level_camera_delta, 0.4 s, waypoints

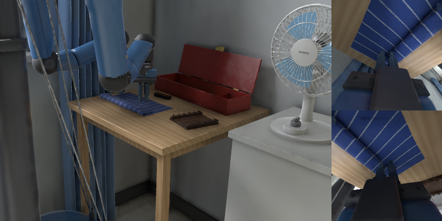R -76 424 1397, -1 100 0, 98 1 21, 14. L -183 424 1512, 0 100 0, -31 0 -95, 14. Base. Camera 1226, 1 32 95, 100 -3 0

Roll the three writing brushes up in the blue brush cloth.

R470500475 L470500475 B500500500
